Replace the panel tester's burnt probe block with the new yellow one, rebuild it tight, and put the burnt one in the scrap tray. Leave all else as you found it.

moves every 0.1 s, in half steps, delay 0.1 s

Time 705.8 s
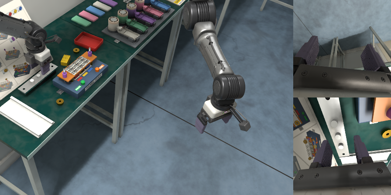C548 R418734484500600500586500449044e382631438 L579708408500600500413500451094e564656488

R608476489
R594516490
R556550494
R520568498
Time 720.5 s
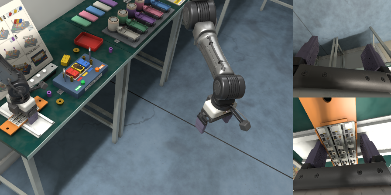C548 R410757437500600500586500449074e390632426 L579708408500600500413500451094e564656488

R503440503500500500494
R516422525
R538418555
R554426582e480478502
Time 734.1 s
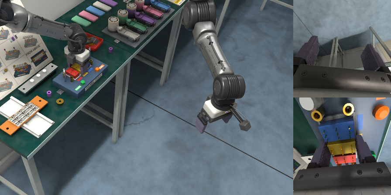C548 R452747499500600500586500450056e397651464 L579708408500600500413500451094e564656488

hold
hold
R500470500
R498438498500500500506
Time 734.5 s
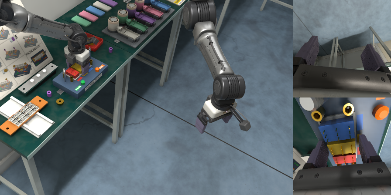C548 R452747499500600501586500450068e397651464 L579708408500600500413500451094e564656488

R486412484
R476404466
R458422435
R442454410
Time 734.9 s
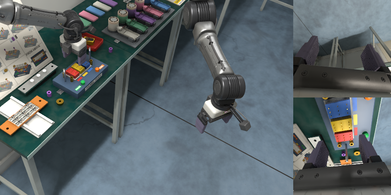C548 R448728494500600501586500450072e388644459 L579708408500600500413500451094e564656488

R433486396
R431510396
R431526396
R431536398
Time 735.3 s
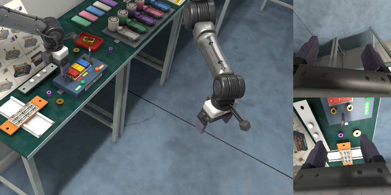C548 R436725475500600501586500450074e378630444 L579708408500600500413500451094e564656488

R433542400
R436548403
R437554405
R440558411
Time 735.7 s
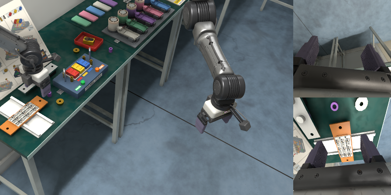C548 R421735454500600501586500450074e376622435 L579708408500600500413500451094e564656488

R452552427
R464544448
R482526473
hold
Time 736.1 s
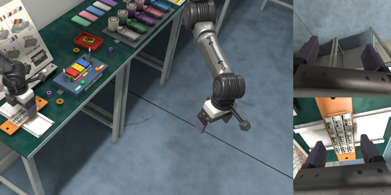C548 R410747437500600501586500449074e380624431 L579708408500600500413500451094e564656488

hold
hold
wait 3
R498500502
hold
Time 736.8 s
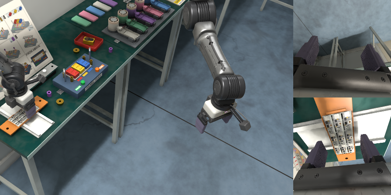C548 R410747437500600500586500450074e380625431 L579708408500600500413500451094e564656488

hold
hold
R500522500
R500544500
R502548502
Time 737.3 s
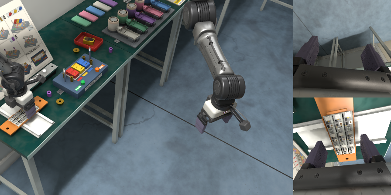C548 R409747437500600500586500450074e381626431 L579708408500600500413500451094e564656488

R502538500498500500473
R500522498
R500508500
hold
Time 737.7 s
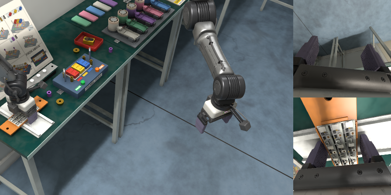C548 R410757437500600500586500450072e386633434 L579708408500600500413500451094e564656488

hold
hold
hold
hold
R500490500
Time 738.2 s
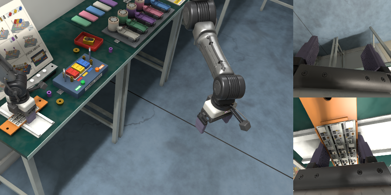C548 R410757437500600500586500450058e386633434 L579708408500600500413500451094e564656488

R500476502
R504444507e472458482
R512414520e459438480
R530402543e458440495
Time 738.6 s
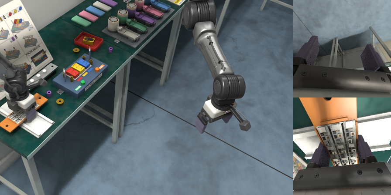C548 R410751438500600500586500450058e382628432 L579708408500600500413500451094e564656488

R546406570502500500500
R561426591
R569444602
R574462609
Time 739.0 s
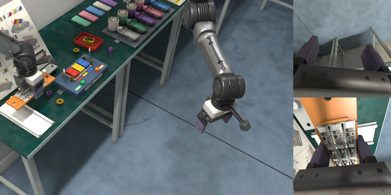C548 R419732451500600500586500450058e375619433 L579708408500600500413500451094e564656488

R575476611
R577488612
R577496612
R575506611
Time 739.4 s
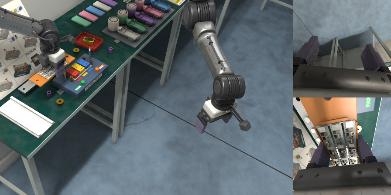C548 R435726475500600500586500450058e378630443 L579708408500600500413500451094e564656488

R570516606
R554524582
R536526552
R515518523
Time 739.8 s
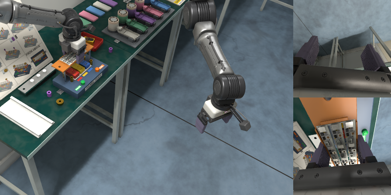C548 R450729497500600500586500450058e388644459 L579708408500600500413500451094e564656488

hold
hold
hold
hold
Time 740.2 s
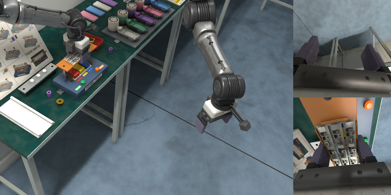C548 R452731500500600500586500450058e391646462 L579708408500600500413500451094e564656488

hold
hold
R500500498
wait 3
R500500500
R500504500
R500508500
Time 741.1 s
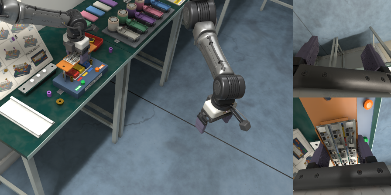C548 R452731499500600500586500450058e391646462 L579708408500600500413500451094e564656488

R502510500
R500510500
R500510500
R500510500
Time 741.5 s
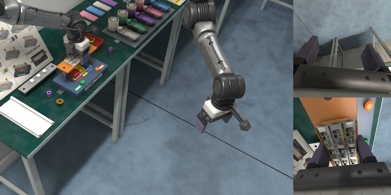C548 R452733499500600500586500450058e391647462 L579708408500600500413500451094e564656488

R500510500
R500510500
R500512498
R500512498
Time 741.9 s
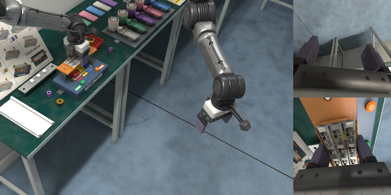C548 R452736499500600500586500450058e392647462 L579708408500600500413500451094e564656488

R500510500
R500510502
R500510500
R500510500
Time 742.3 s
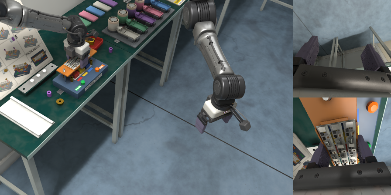C548 R452738499500600500586500450058e393648463 L579708408500600500413500451094e564656488

R500512500
R500512500
R500510500
R500510500
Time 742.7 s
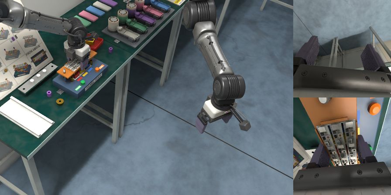C548 R452741499500600500586500450058e394649463 L579708408500600500413500451094e564656488

R500512500
R500510500e507506494
R500510500
R500510500
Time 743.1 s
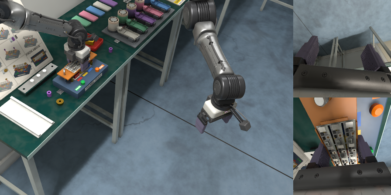C548 R452743499500600500586500450058e396650463 L579708408500600500413500451094e564656488

R500510502
R500510500500500500516
hold
hold
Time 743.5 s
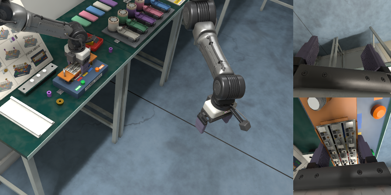C548 R452745499500600500586500450058e397651463 L579708408500600500413500451094e564656488

hold
hold
hold
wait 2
R500472500
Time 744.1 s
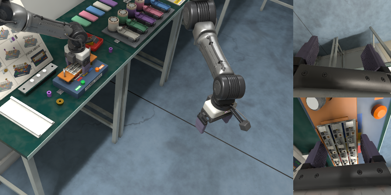C548 R452746499500600500586500450074e397651463 L579708408500600500413500451094e564656488

R503440503500500500460
R513418522
R530414545
R550434571
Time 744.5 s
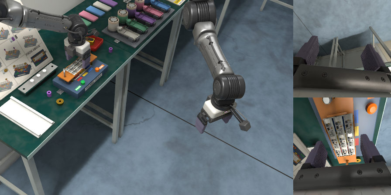C548 R453735501500600500586500450074e393648463 L579708408500600500413500451094e564656488

R562462591
R571488601
R571506601
R568526598
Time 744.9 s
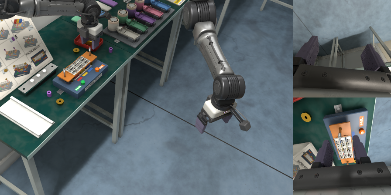C548 R465726519500600500586500450040e400653477 L579708408500600500413500451094e564656488

R565542594
R557560584e590520565
R548574572e591516552
R532576544
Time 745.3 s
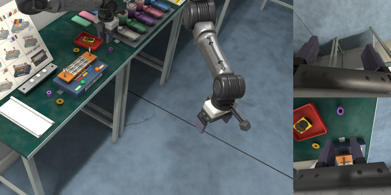C548 R479734539500600500586500450034e418658493 L579708408500600500413500451094e564656488

R517566523
R504538507
R500512500
hold
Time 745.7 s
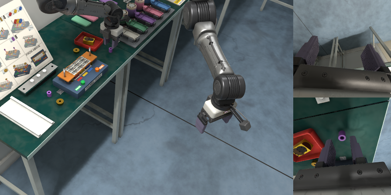C548 R484747546500600500586500450034e431660499 L579708408500600500413500451094e564656488

hold
R500522498
R500544500
R500548500
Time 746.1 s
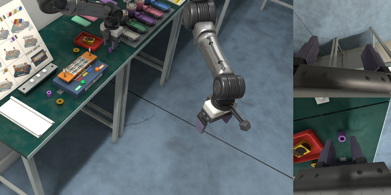C548 R484748546500600500586500450034e432660500 L579708408500600500413500451094e564656488

R500538500500500500474
R500522498
hold
hold
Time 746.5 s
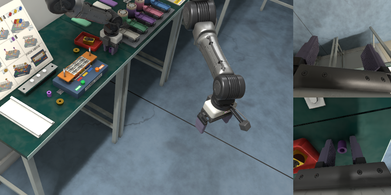C548 R484758546500600500586500450034e438660501 L579708408500600500413500451094e564656488

hold
hold
hold
hold
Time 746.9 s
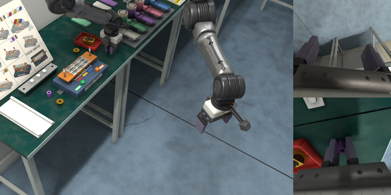C548 R484758545500600500586500450017e438660501 L579708408500600500413500451094e564656488

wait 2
R500490500
R498476498
R484448481
R469422460
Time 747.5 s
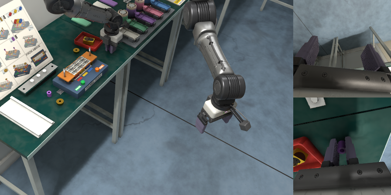C548 R484755546500600500586500450017e436660500 L579708408500600500413500451094e564656488

R452410437
R442408422e392484427
R434416412
R434430410
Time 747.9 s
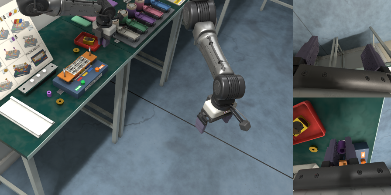C548 R474737534500600501586500450017e414658489 L579708408500600500413500451094e564656488

R445462426
R464494448
R484506473
R494504491
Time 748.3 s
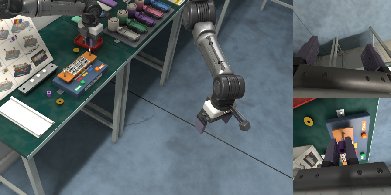C548 R463728518500600500586500450017e400653476 L579708408500600500413500451094e564656488

hold
hold
hold
R500504500
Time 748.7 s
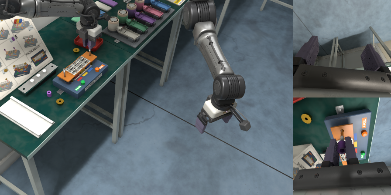C548 R462728517500600500586500450017e399652475 L579708408500600500413500451094e564656488

R500506500
R500510500
R500510500
R500510500
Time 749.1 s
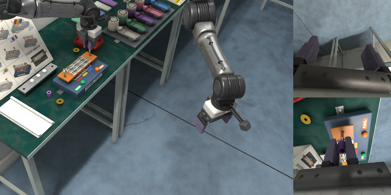C548 R462730517500600500586500450017e399653475 L579708408500600500413500451094e564656488

R500512500
R500512500
R502510500
R502510500
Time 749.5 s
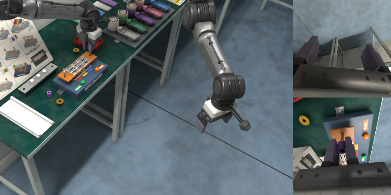C548 R462732517500600500586500450017e400653475 L579708408500600500413500451094e564656488

R500512500
R500512500
R500512500
R500512500
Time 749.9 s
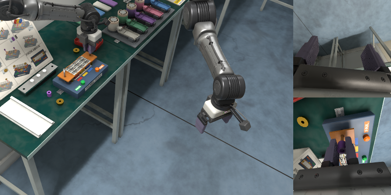C548 R462735517500600500586500450017e401654475 L579708408500600500413500451094e564656488

R500512500
R500510500
R500510500
R500512500
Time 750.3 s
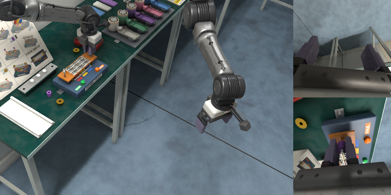C548 R462737517500600500586500450017e402654476 L579708408500600500413500451094e564656488

R500512500
R500512500
R500510500
R500510500
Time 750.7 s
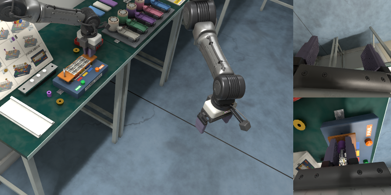C548 R462740517500600500586500450017e403655476 L579708408500600500413500451094e564656488

R500510500500500500517
R500508500
hold
hold
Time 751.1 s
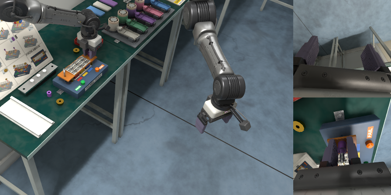C548 R462742517500600500586500450027e404655476 L579708408500600500413500451094e564656488

hold
hold
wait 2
R500484500
R500464500
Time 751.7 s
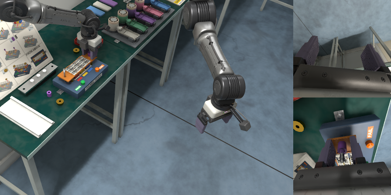C548 R462742517500600500586500450034e404655476 L579708408500600500413500451094e564656488

R500444500
R497430495e472484485
R480426472e458474466
R459434443e444464447
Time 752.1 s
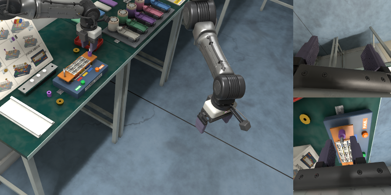C548 R462730517500600500586500450034e400653475 L579708408500600500413500451094e564656488

R442458418
R433480406
R430498401
R430510401
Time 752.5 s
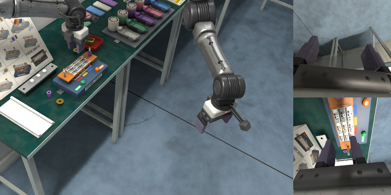C548 R451720501500600500586500450034e387643461 L579708408500600500413500451094e564656488

R432524402
R435538406
R438556413
R445570424
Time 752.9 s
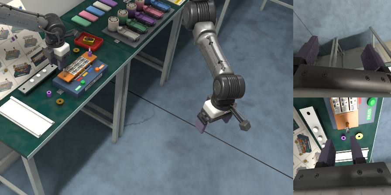C548 R434727478500600500586500450034e379632446 L579708408500600500413500451094e564656488

R460584445
R476590464
R491568486
R499538496
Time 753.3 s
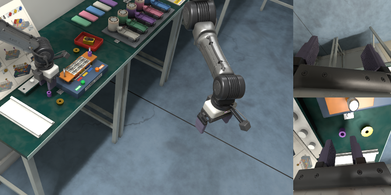C548 R426745467500600500586500450034e381633443 L579708408500600500413500451094e564656488

R498516500500500500500
hold
hold
hold
R500522500
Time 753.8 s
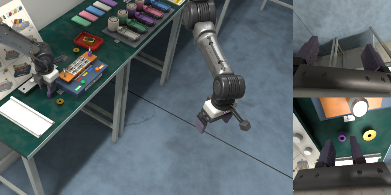C548 R426748467500600500586500450034e383636444 L579708408500600500413500451094e564656488

R500544500
R502548502
R502538502500500500474
R500522500
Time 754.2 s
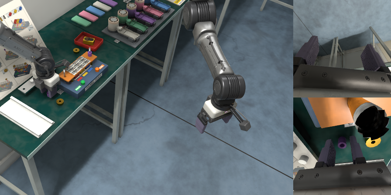C548 R426754467500600500586500450034e387640447 L579708408500600500413500451094e564656488

hold
hold
hold
hold
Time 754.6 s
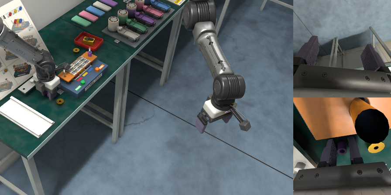C548 R427758467500600500586500450023e389642447 L579708408500600500413500451094e564656488

hold
hold
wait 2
R500490500
R500476500
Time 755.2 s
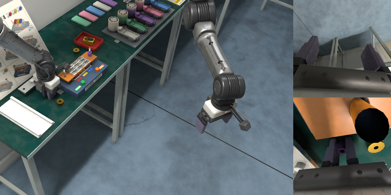C548 R427758467500600500586500450017e389642447 L579708408500600500413500451094e564656488

R502448502
R508420509
R519402521e465456479
R533396532
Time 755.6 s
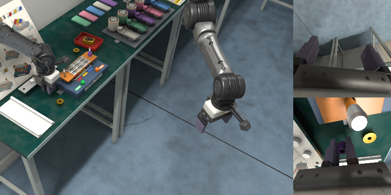C548 R427747468500600500586500450017e383636445 L579708408500600500413500451094e564656488

R550408544
R557430555
R550468551
R534504534
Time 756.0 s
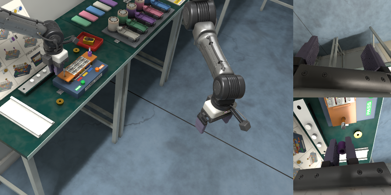C548 R437728477500600500586500450017e380632445 L579708408500600500413500451094e564656488

R517512515
hold
R500502500
hold
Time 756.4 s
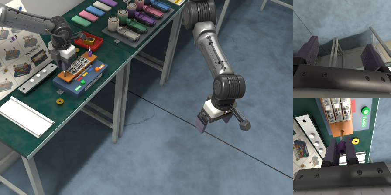C548 R441728481500600500586500450017e382636448 L579708408500600500413500451094e564656488

hold
R500502500
R500506500
R500508500
